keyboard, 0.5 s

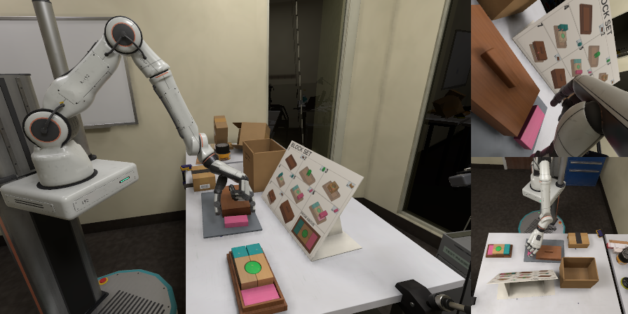R -18 484 765, 4 88 -47, 100 0 9, 76, tips 21 0 177, 21 133 178, 9 62 105, -14 57 93, -30 55 84. Camera 1295, -1 34 94, 100 4 0

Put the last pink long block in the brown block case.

> f11 x2 thumb 0 2 0 index 0 -3 0
